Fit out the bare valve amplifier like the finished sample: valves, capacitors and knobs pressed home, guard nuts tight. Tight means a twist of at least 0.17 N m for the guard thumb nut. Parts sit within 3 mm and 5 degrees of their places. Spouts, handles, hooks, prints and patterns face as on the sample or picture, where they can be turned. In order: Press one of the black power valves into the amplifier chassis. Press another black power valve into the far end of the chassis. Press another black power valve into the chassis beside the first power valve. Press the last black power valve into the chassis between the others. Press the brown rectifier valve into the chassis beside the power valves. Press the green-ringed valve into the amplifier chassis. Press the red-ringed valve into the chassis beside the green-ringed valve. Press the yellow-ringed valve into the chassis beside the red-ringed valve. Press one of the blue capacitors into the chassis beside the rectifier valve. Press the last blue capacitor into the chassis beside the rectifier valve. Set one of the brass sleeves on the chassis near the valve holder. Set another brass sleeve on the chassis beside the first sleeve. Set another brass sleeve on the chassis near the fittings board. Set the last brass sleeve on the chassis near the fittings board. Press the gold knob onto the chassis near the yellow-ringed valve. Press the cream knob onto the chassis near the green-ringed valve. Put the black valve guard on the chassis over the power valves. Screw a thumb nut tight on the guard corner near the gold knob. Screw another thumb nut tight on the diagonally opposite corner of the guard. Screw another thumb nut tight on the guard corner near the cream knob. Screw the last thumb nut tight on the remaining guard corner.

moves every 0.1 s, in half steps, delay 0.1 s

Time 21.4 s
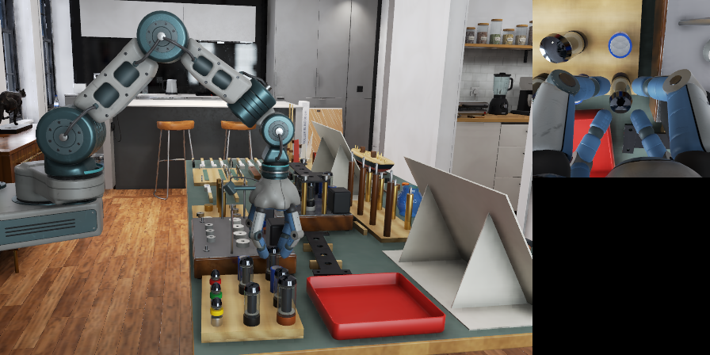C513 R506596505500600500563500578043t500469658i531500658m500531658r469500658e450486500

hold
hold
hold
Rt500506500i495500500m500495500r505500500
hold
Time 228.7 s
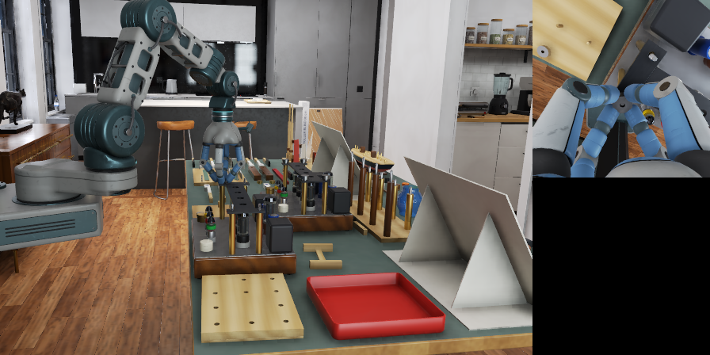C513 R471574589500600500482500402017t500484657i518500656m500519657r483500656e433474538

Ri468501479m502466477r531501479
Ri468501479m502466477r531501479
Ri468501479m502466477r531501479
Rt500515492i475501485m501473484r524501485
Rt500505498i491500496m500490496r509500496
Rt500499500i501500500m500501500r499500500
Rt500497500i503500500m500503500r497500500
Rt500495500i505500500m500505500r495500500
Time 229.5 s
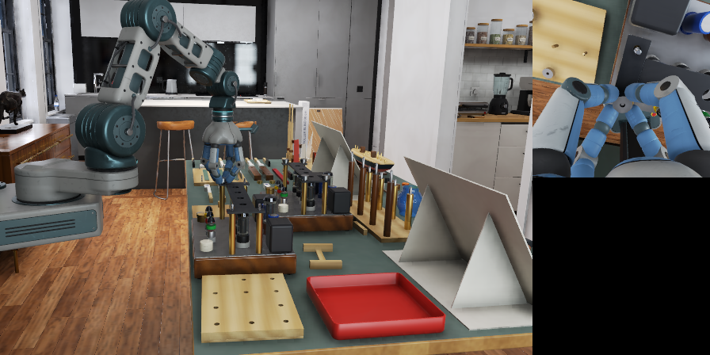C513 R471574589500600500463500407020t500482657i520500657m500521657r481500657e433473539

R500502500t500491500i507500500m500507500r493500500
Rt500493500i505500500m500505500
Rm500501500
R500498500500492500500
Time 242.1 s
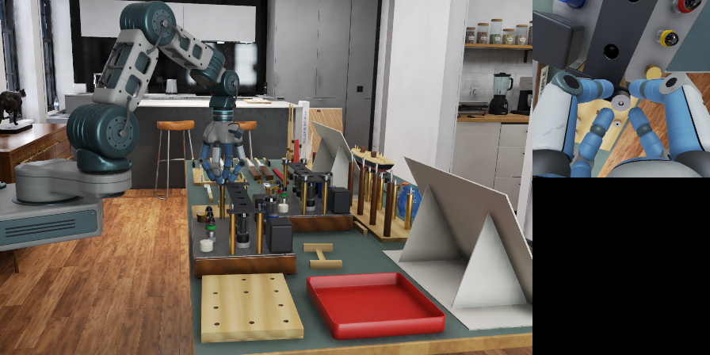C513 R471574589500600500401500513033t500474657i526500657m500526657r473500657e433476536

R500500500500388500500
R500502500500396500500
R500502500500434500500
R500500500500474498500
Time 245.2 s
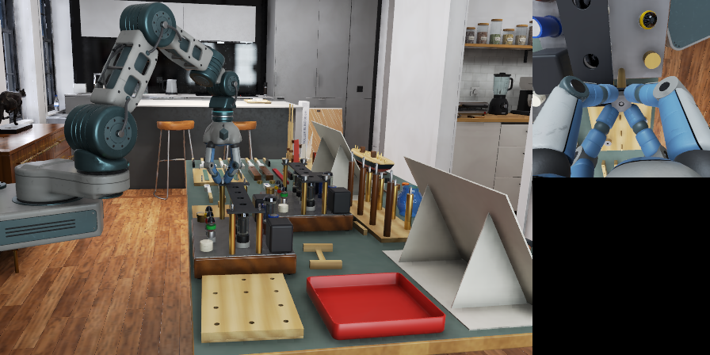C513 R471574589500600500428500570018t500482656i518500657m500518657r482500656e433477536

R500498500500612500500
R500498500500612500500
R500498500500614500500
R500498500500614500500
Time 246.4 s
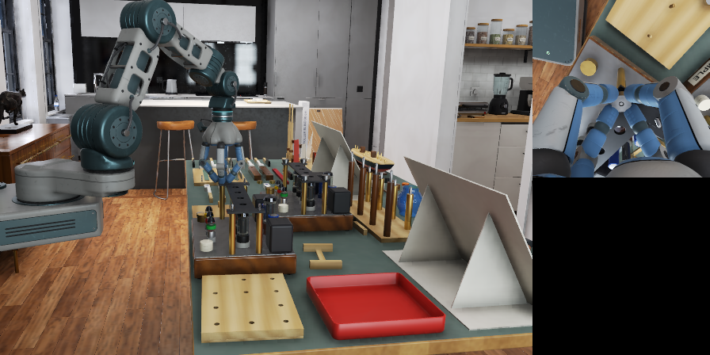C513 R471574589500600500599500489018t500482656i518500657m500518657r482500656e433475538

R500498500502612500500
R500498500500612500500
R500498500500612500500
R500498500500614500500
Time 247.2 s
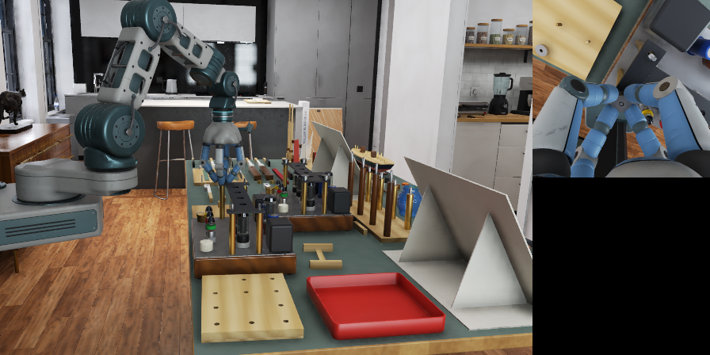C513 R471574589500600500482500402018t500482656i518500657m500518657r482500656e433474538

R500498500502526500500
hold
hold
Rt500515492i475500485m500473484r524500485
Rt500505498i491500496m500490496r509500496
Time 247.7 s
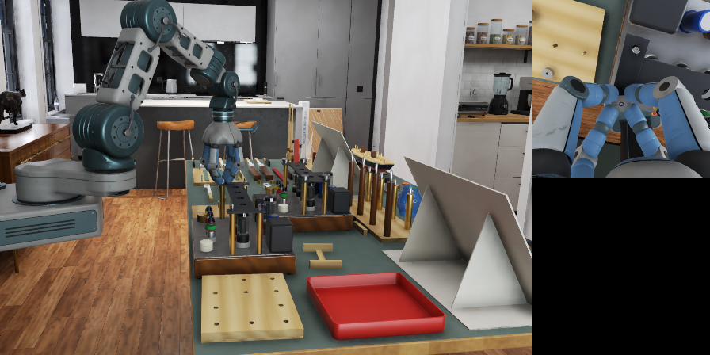C513 R471574589500600500463500407018t500482656i518500657m500518657r482500656e433474538

Rt500499500i501500500m500501500r499500500
Rt500497500i503500500m500503500r497500500
Rt500496499i505500499m500505499r495500499
Rt500494500i506500500m500506499r494500500
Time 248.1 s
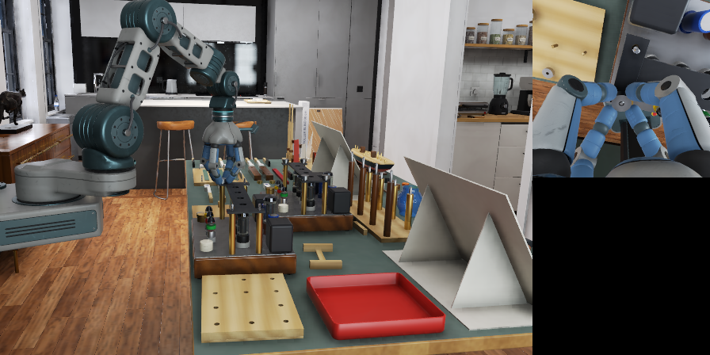C513 R471574589500600500463500407024t500479657i521500657m500521658r479500657e433474538

Rr496500501
Rt500497501m500503500
R500500500500492500500
R500500500500454500500
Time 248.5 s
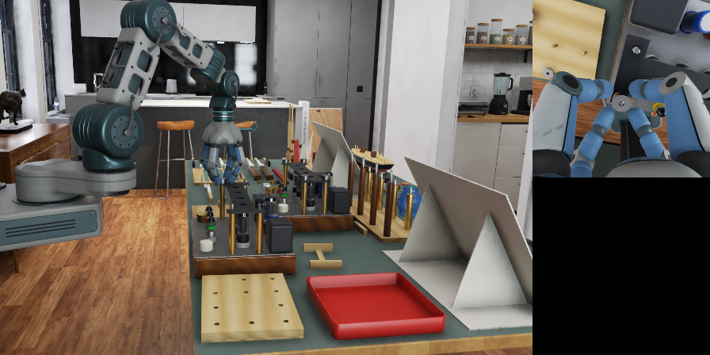C513 R471574589500600500464500407034t500474657i526500657m500527657r474500657e433474538

R500498500500412500500
R500498500500392500500
R500498500500388500500
R500500500500388498500
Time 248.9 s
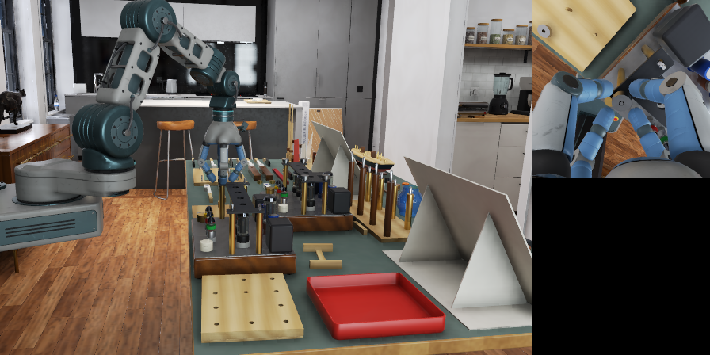C513 R471574589499600500525500403034t500473657i526500657m500527657r474500658e433474538

R500500500500388498500
R500500498500388500500r499500500
R500500498500386500500
R500500500500386500500
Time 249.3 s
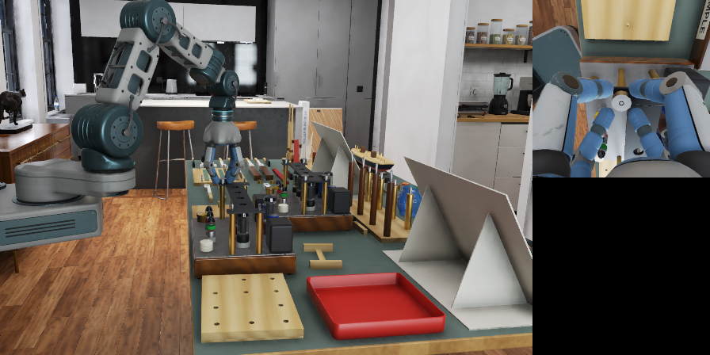C513 R471574589500600500588500453034t500473657i526500657m500527657r474500658e433474537

R500500500500388500500
R500500502500388500500e501506496
R500500500500388500500
R500500498498388500500
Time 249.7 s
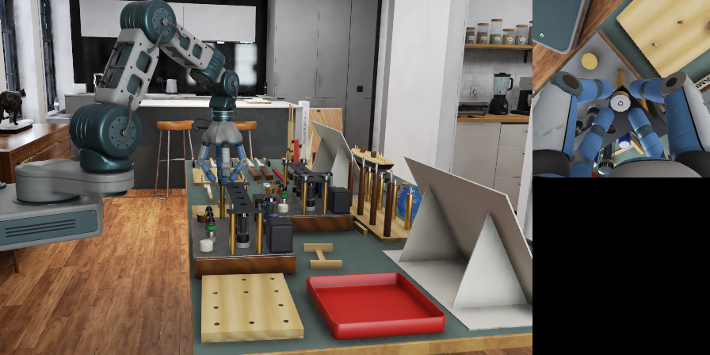C513 R471574589500600500594500533034t500473657i526500657m500527657r473500658e433475537

R500500500500388500500
R500500502500386500500
R500498498500386500500
R500500500500388500500
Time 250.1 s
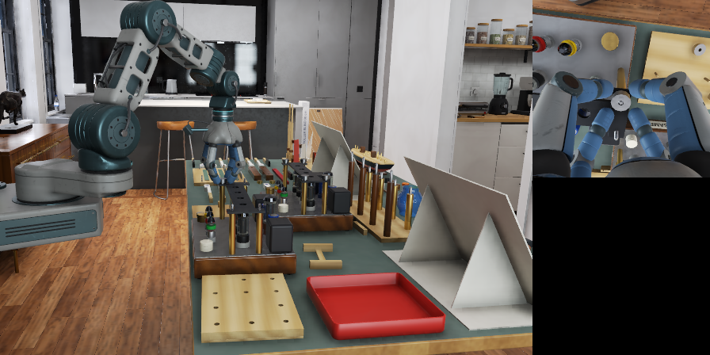C513 R471574589500600500539500592034t500473657i526500657m500527657r473500658e433475537

R500500500500388498500
R500500500500388498500e498508493
R498500500500388500500
R500500500500388500500
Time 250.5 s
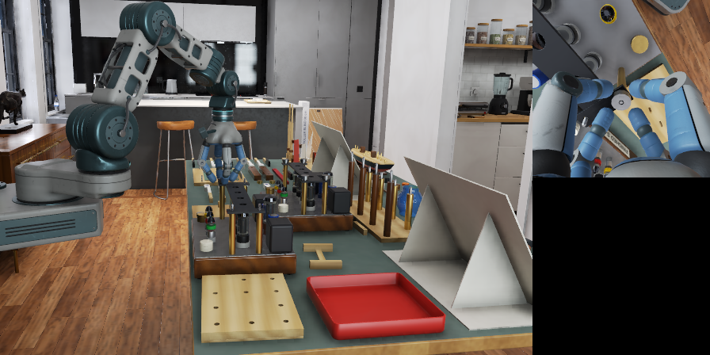C513 R471574589500600500459500591034t500473657i526500657m500527657r473500658e433476536

R501500502500386500500
R500500500500386498500
R500500500500388498500
R500498500500388500500
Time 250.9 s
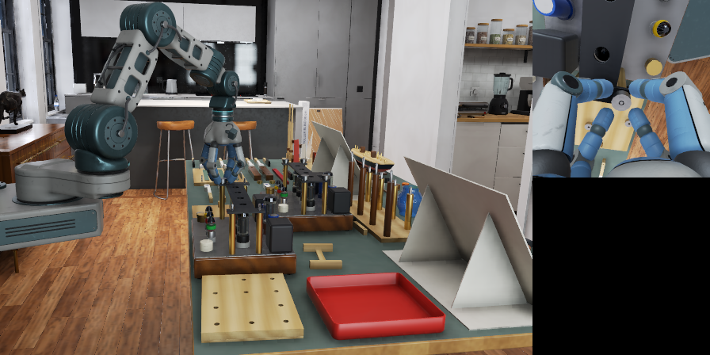C513 R471574589500600500405500532034t500473657i526500657m500527657r473500658e433476536

R500500500500388500500
R500502500500388500500
R500502500500394498500
R500500500500432498500
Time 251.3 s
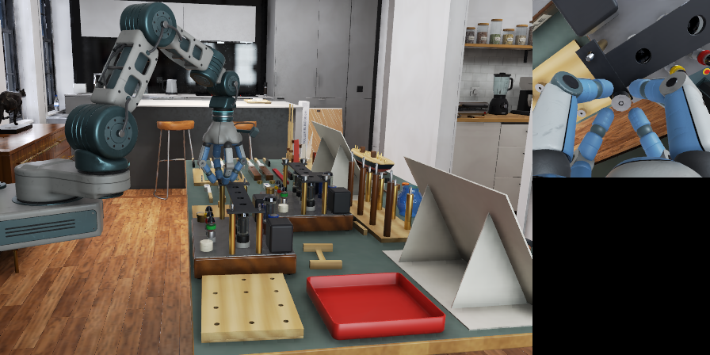C513 R471574589500600500412500452034t500473657i526500657m500527657r473500658e434476536

hold
hold
hold
Rt500504500i496500500m500496500r505500500
hold
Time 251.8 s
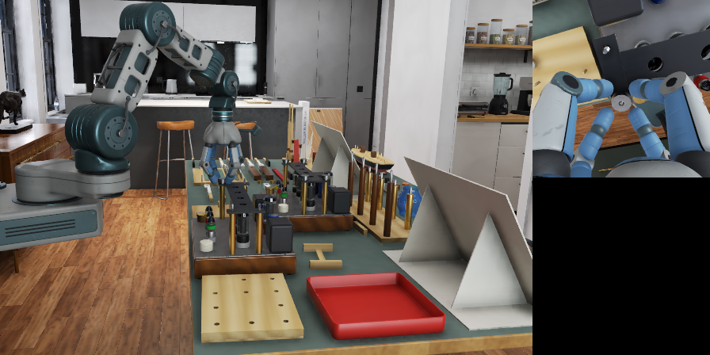C513 R471574589500600500423500436034t500474657i526500657m500527657r473500658e433476536

Rt500504500i495500500m500496500r505500500
Rt500504500i495500500m500496500r505500500
Rt500504500i496500500m500496500r505500500
Rt500504500i495500500m500496500r505500500
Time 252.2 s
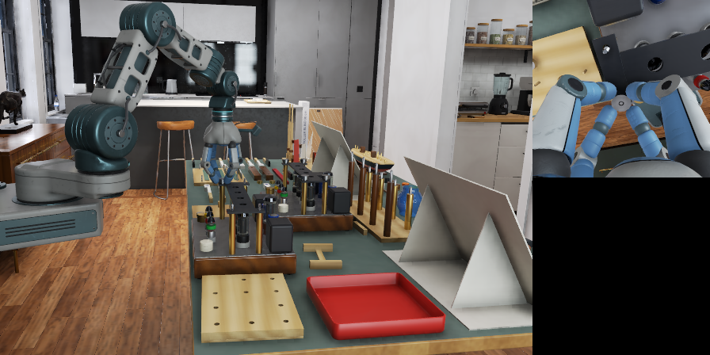C513 R471574589500600500423500436024t500479657i521500657m500522657r479500658e433476536

Rt500499500i501500500m500496500r501500500
Rt500504498i493500497m500494497r508500496
Rt500513493i480500489m500481490r521500488
Rt500521488i469500480m500471481r532500479
R500500500t500522487i467500477m500468478r534500477
Ri467500478
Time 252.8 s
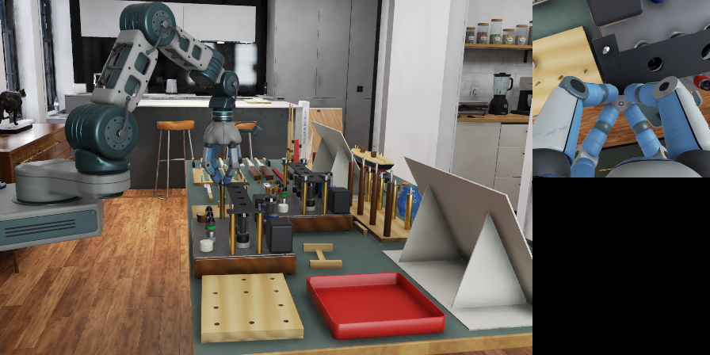C513 R471574589500600500423500436017t500482656i518500657m500518657r482500657e433476536

Rm500469479
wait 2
R500498500500542500500e500506498
R500498500500584500500
R500498500500604500500
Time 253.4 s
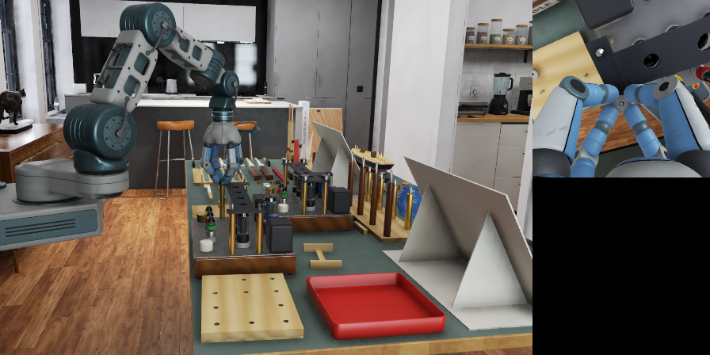C513 R471574589500600500412500453017t500482656i518500656m500518656r482500657e433477536

R500498500500606500500
R500498500500606500500
R500498500500606500500
R500498500500606500500
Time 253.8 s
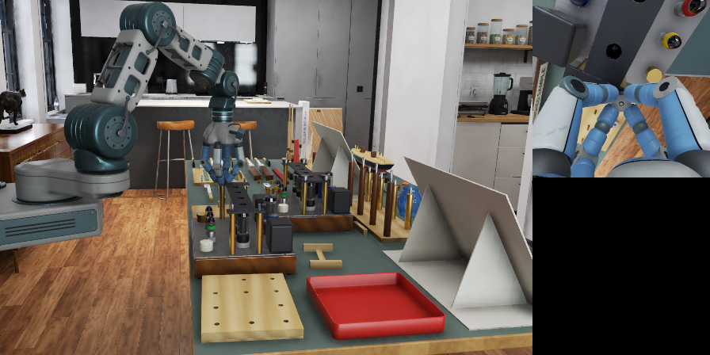C513 R471574589500600500404500528017t500482656i518500656m500518656r482500657e433476536

R500498500500606500500
R500498500500606500500e500504500
R500498500500606500500
R500498500500604500500
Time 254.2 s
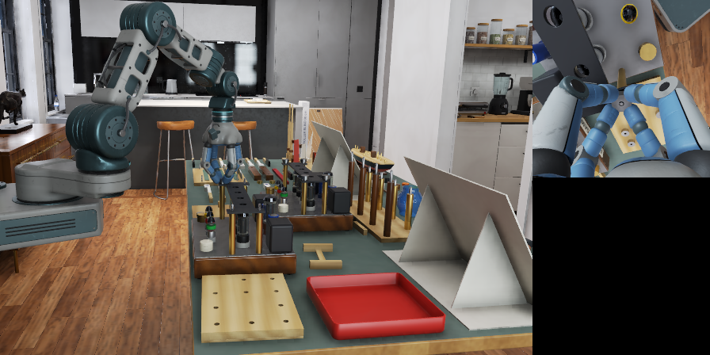C513 R471574589501600500451500587017t500482656i518500657m500518656r482500657e433476536

R500498500500604502500
R500498500502606500500
R500498500500606500500
R500498500500606500500
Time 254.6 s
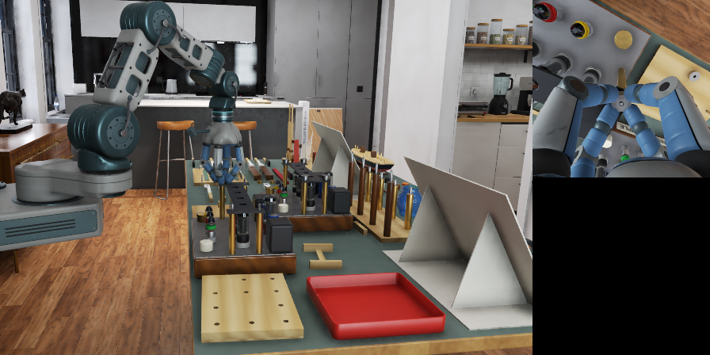C513 R471574589500600500525500597017t500482656i518500657m500518656r482500657e433476537

R500498500500606500500
R500498500500606500500e499502496
R500498500500606500500
R500498500502606500500
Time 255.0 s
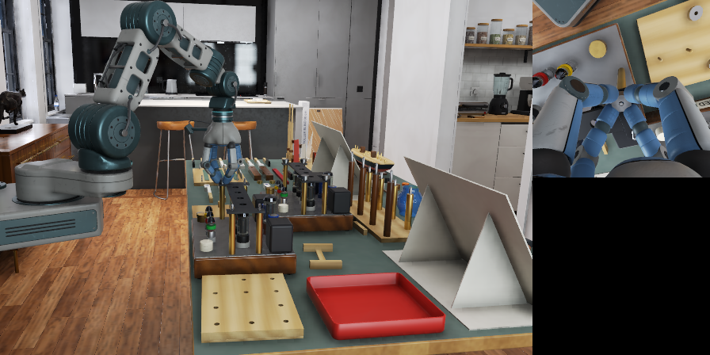C513 R471574589500600499586500552017t500482656i518500657m500518656r482500657e433475537

R500498500502608500500t500520489
R500498500500608500500
R500498500500600500500
R500498500500564500500
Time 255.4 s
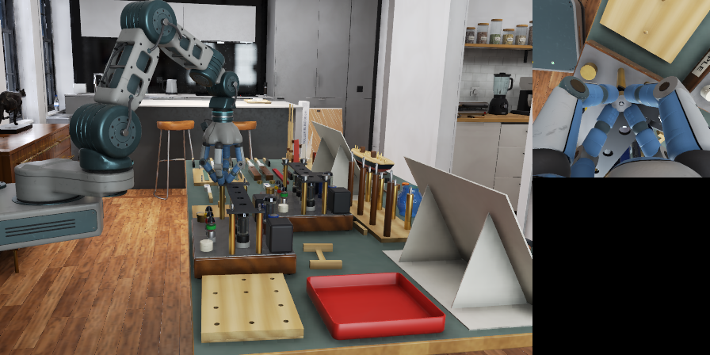C513 R471574589500600500597500478017t500482656i518500656m500518656r482500657e433475537

R500498500500526500500
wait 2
Rt500515492i475499485m500475485r526499484
Rt500505498i491500496m500491496r509500496
Rt500499500i501500500m500501500r499500500
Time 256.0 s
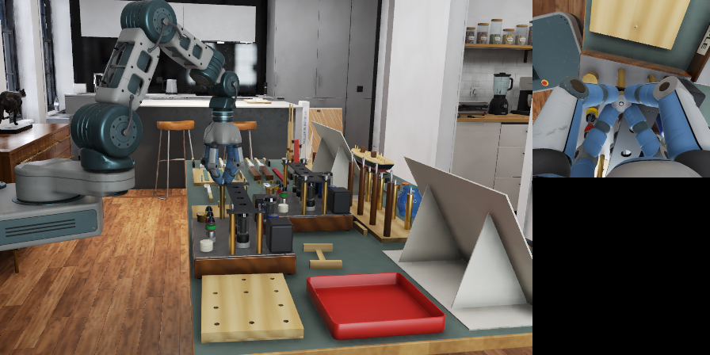C513 R471574589500600499592500460018t500482656i518500657m500518657r482500657e433475538

Rt500497500i503500500m500503500r497500500
Rt500495500i505500500m500505500r495500500
Rt500493500i507500500m500506500r493500499
Rt500495501r494500500
Ri503500500
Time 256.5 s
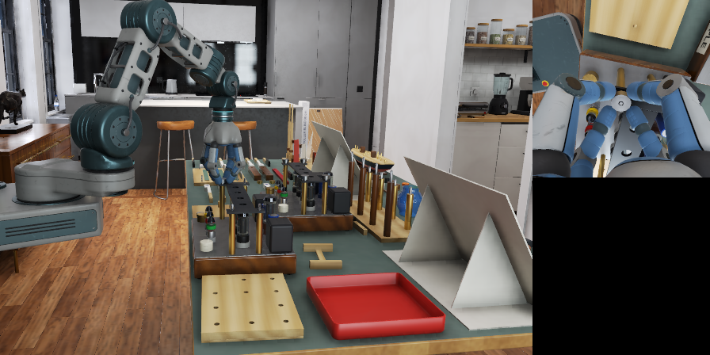C513 R471574589500600500591500459028t500476656i524500657m500523657r477500657e433475538

Rm500502500
hold
hold
R500472502500498500500t500499500i501500500m500501500r499500500
R497446503500494500500
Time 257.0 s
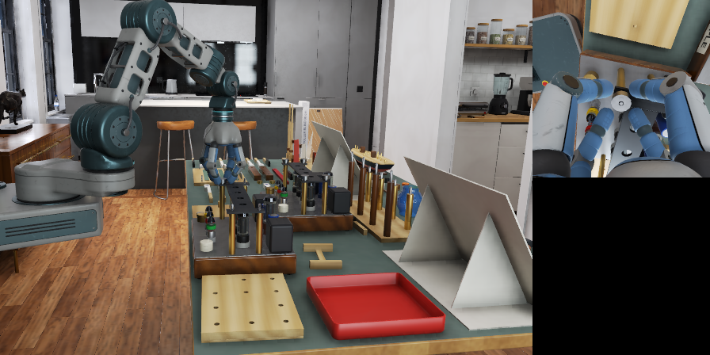C513 R471574589500600499591500459035t500473657i526500657m500527657r473500657e433475538

R490444514500484500500t500499500
R486462525500472500500
R484488533500466500500
R481506535500464500500
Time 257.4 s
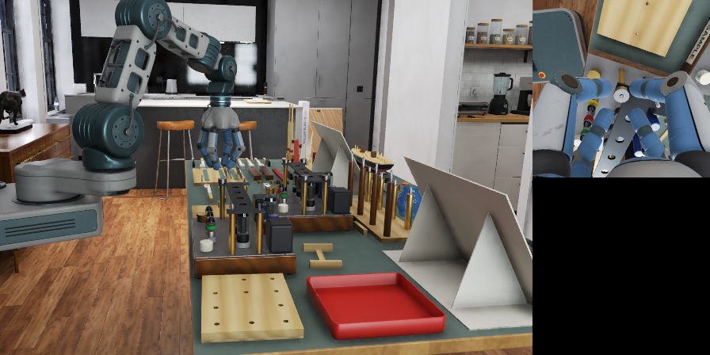C513 R469564593500600500596500473036t500472657i527500657m500527657r472500657e431473536

R481520535500462500500
R481526535500462500500
R482530533500462500500
R482532533500464500500e504518526
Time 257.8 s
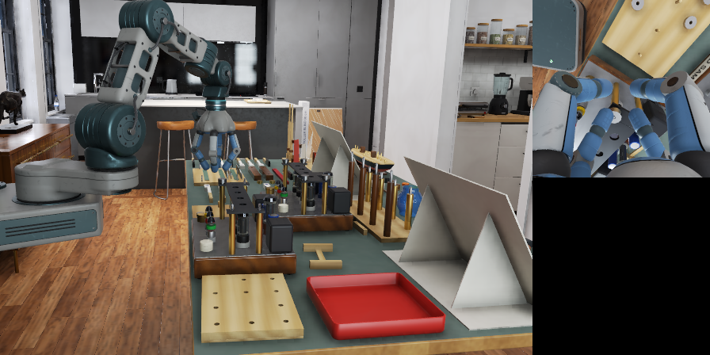C513 R465568600500600500600500501036t500472657i527500657m500527657r472500657e431474542

R481532535500464500500
R482534533502462500500
R481536535502462500500
R482536533500464500500
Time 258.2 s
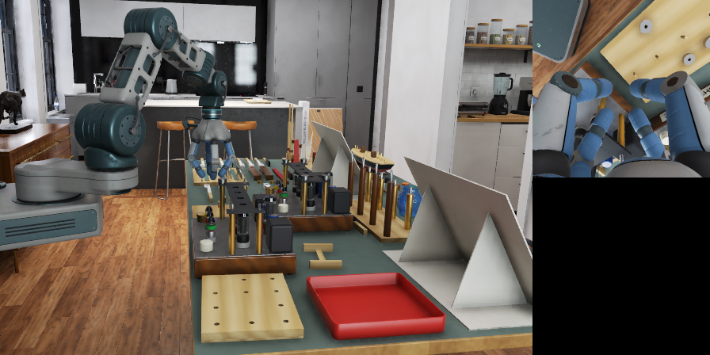C513 R461575607500600500596500528036t500472657i527500657m500527657r472500657e432477548

R481534535500464500500
R481534535500462500500
R481536535502462500500
R482536533502464500500
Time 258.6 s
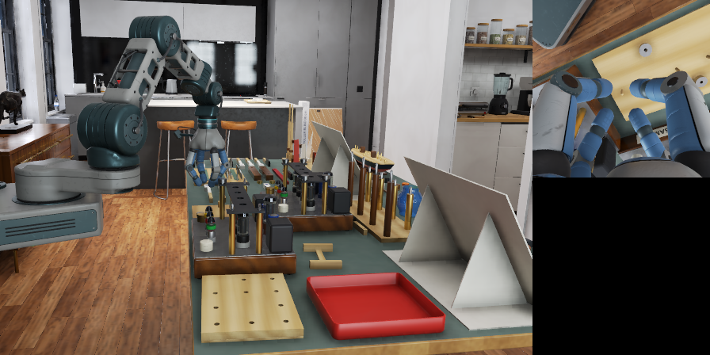C513 R457583615500600500585500553036t500472657i527500657m500527657r472500657e433481556

R482536533500464500500
R482538533500462500500
R481540535502462500500
R482542533502464500500
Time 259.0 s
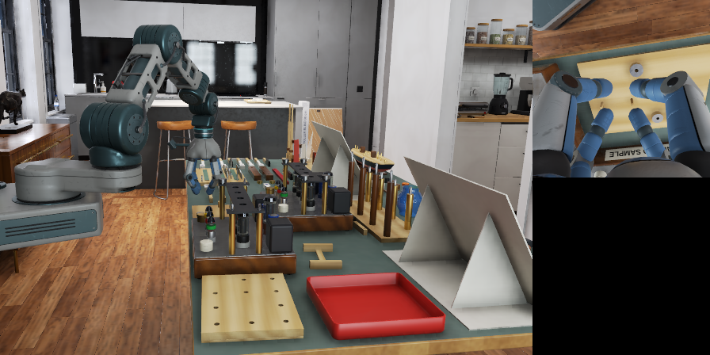C513 R453591622500600500567500574036t500472657i527500657m500527657r472500657e433485564

R485542529500468498500
R486542523500474498500
R491526512502486500500
R497508503
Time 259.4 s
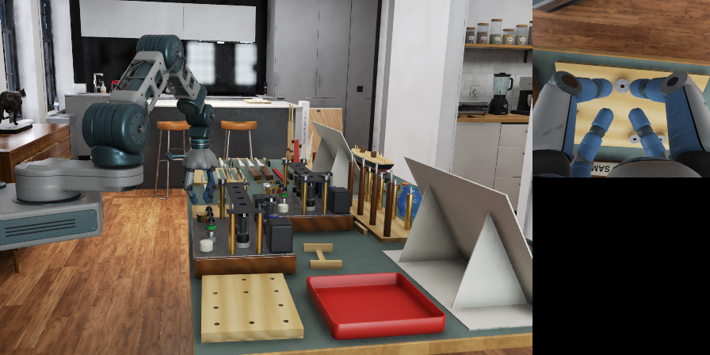C513 R450600627500600500549500587036t500472657i527500657m500527657r472500657e433491572

R502500500500500500500
R500500500
R500504500
R502524499
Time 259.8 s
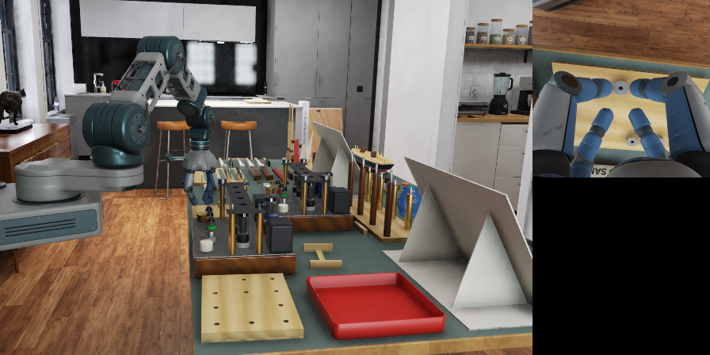C513 R450600628500600500549500587036t500472657i527500657m500527657r472500657e433491573

R502546500
R502552500
R500544500e505528514
R500526500500500498500e500518508
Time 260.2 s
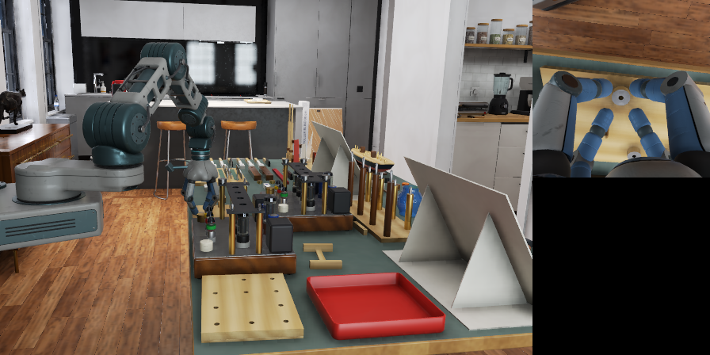C513 R450609628500600500549500587036t500472657i527500657m500527657r472500657e434495576

Re498510500
hold
hold
Rt500505500i496500500m500496500r505500500
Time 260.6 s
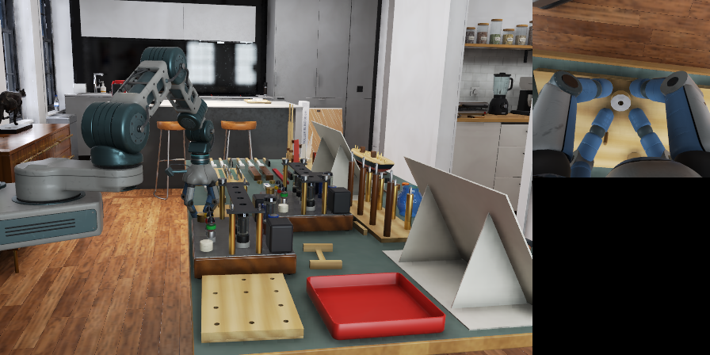C513 R450611628500600500549500587036t500472657i527500657m500527657r472500657e434498576

hold
Rt500505500i496500500m500496500r505500500
Rt500505500i496500500m500496500r505500500
Rt500505500i496500500m500496500r505500500
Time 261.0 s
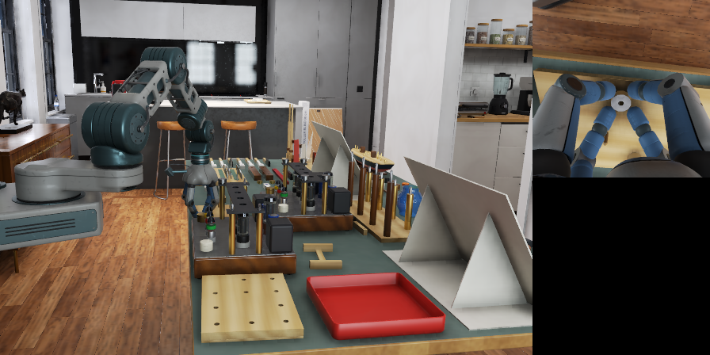C513 R450611628500600500549500587027t500478657i523500657m500524657r477500657e434498576

Rt500505500i496500500m500496500r505500500
Rt500505500i496500500m500496500r505500500
Rt500501499i499500499m500499499r502500499
Rt500509495i486500493m500486493r514500492
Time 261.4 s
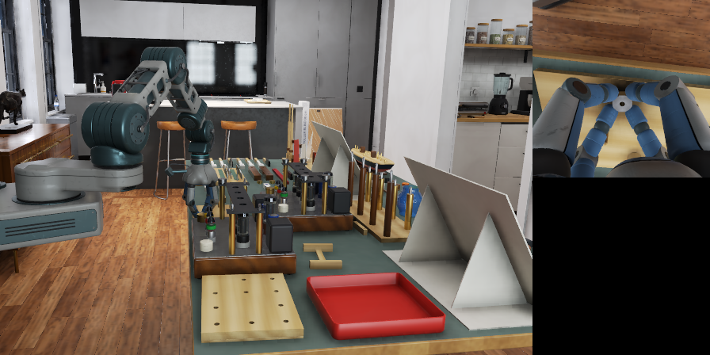C513 R450611628500600500549500587021t500482658i521500658m500521658r481500658e434498576

Rt500518489i474500484m500473484r527500483
Rt500523486i467500478m500466478r534500477
Ri468500479r532500478
Rt500521487
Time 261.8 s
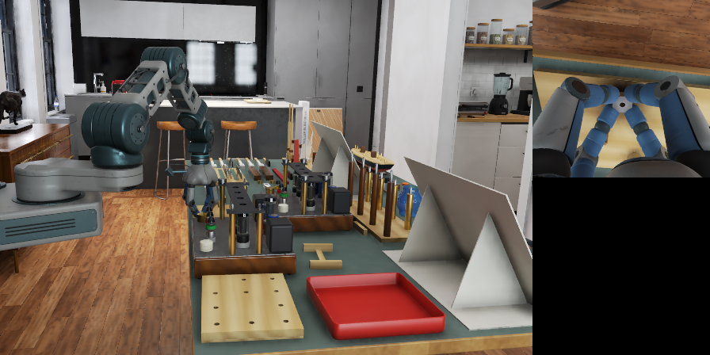C513 R450611628500600500549500587017t500484656i518500656m500519657r483500657e434498576

Rt500521488
hold
R500496500
R500472500
R500442498
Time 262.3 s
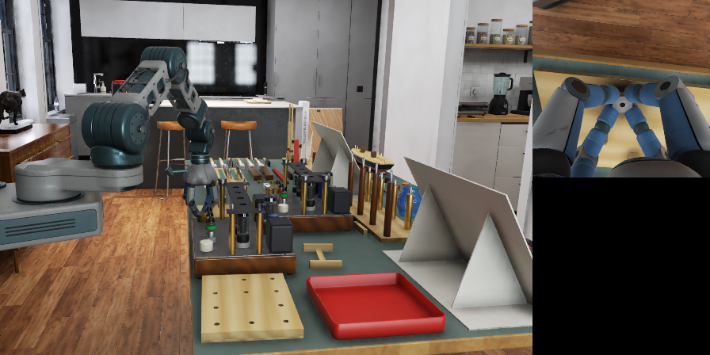C513 R450611628500600500549500587017t500484656i518500656m500519657r483500657e434498576

R500414500500498500500
R500398500
R501390496500496500500
R505392487498492500500
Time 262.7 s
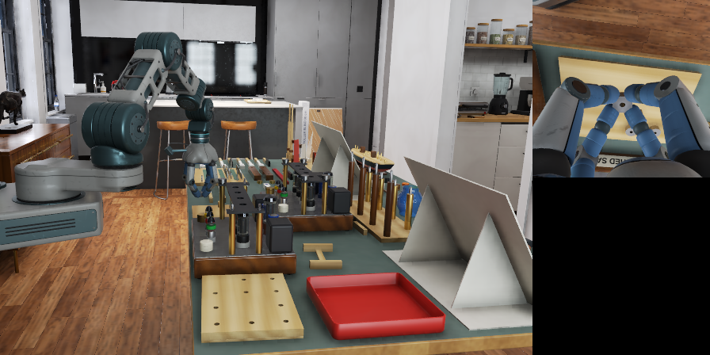C513 R450592628500600500548499588017t500484656i518500656m500519657r483500657e432489570

R516400469498484501500
R524412452498476501500
R530434435500470500500
R532456427500464500500
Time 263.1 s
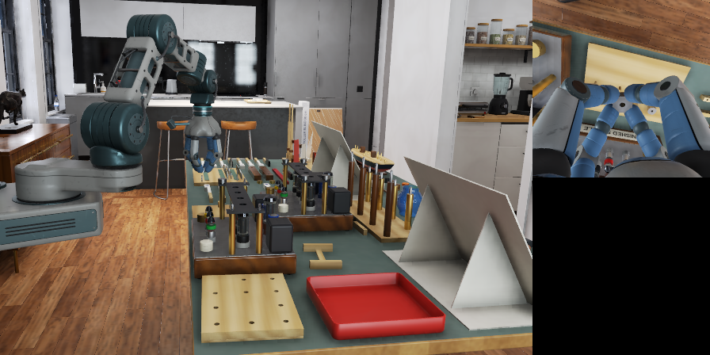C513 R454571620500600500535500594017t500484656i518500656m500519657r483500657e430480559

R534476426498462500500
R534488426498464500500
R534494426500464500500
R534494426500462500500
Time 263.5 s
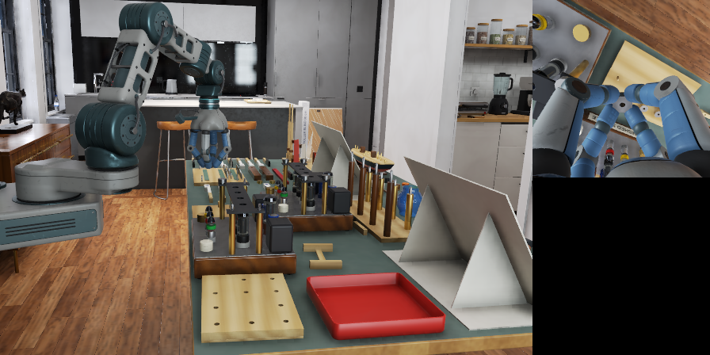C513 R461567604501600500509500600017t500484656i518500656m500519657r483500657e430475545

R536494426498464500500
R534496428498464500500
R534496426498464500500e499500452
R534496426500462500500
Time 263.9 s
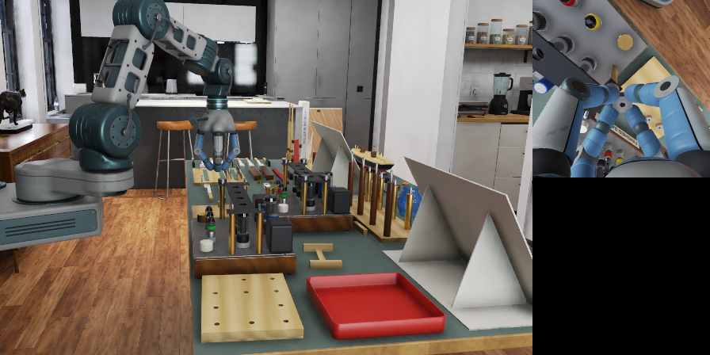C513 R468566588501600500482500598017t500484656i518500656m500519657r483500657e430473535

R535496424500462500500
R534494426498464500500
R534496426498464500500
R534496426500464500500
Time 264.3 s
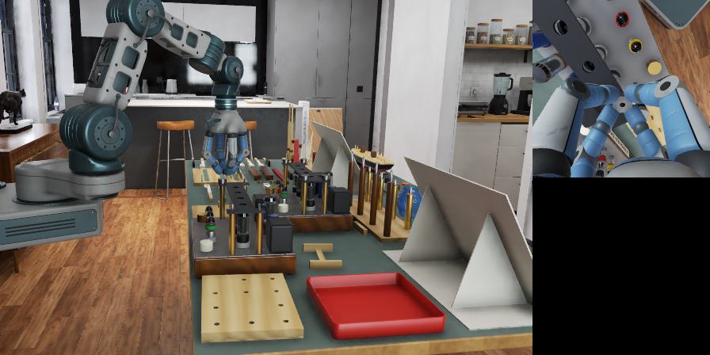C513 R475565572500600500456500590017t500484656i518500656m500519657r483500657e429472525

R534494426500462500500
R534494426498462500500
R534496426498464500500
R534496426500464500500
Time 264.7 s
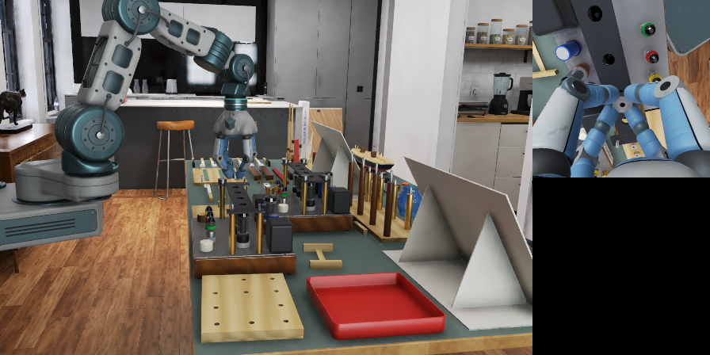C513 R483564556500600500433500574017t500484656i518500656m500519657r483500657e429472517

R534496426500464500500
R534496426498462500500
R536498426498462500500
R536500426500464500500t500520488i469501479m500467477r532501478
